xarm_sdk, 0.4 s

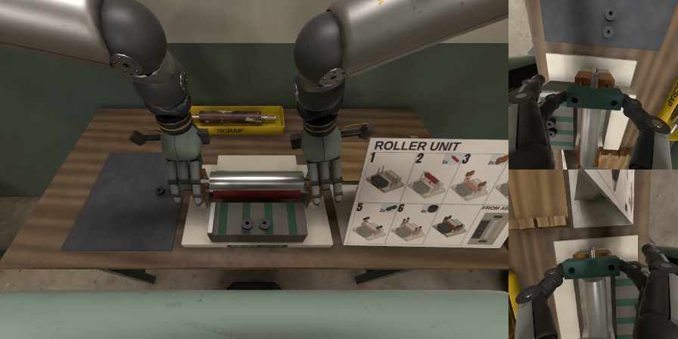R 416 -161 143, -1 -26 -97, -100 0 1, 72, tips 0 -48 145, 23 78 145, 0 42 146, -23 79 145. L 415 146 143, -1 2 -100, 100 0 -1, 72, tips 0 48 145, 23 -78 145, 0 -42 146, -23 -81 144. Base. Head 0 55. Camera 128 0 558, 57 0 -82, 0 -100 0
right.set_servo_cartesian([415.6, -160.7, 142.7, 179.2, -15.2, -89.8])
right.set_gripper_position(489)
right.move_thumb(0.0, -48.3, 145.1)
right.move_index(23.0, 78.0, 144.8)
right.move_middle(0.0, 41.9, 146.4)
right.move_ring(-23.0, 79.1, 145.0)
left.set_servo_cartesian([414.5, 146.0, 142.9, -179.6, -1.3, 90.2])
left.set_gripper_position(488)
left.move_thumb(0.0, 47.7, 145.2)
left.move_index(23.0, -77.8, 145.0)
left.move_middle(0.0, -42.4, 146.4)
left.move_ring(-23.0, -81.5, 144.1)
base.move(0.0, 0.0, 0.0)
head.move(0.0, 54.9)

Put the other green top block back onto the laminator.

right.set_servo_cartesian([415.2, -160.3, 132.9, 179.3, -15.2, -89.8])
right.set_gripper_position(391)
right.move_thumb(0.0, -2.4, 132.1)
right.move_index(23.0, 78.1, 144.7)
right.move_middle(0.0, -17.9, 117.5)
right.move_ring(-23.0, 79.0, 145.1)
left.set_servo_cartesian([414.6, 145.8, 132.5, -179.6, -1.3, 90.2])
left.set_gripper_position(389)
left.move_thumb(0.0, 3.0, 132.6)
left.move_index(23.0, -78.5, 144.5)
left.move_middle(0.0, 18.4, 118.0)
left.move_ring(-23.0, -81.2, 144.2)
base.move(-0.1, 0.0, 0.0)
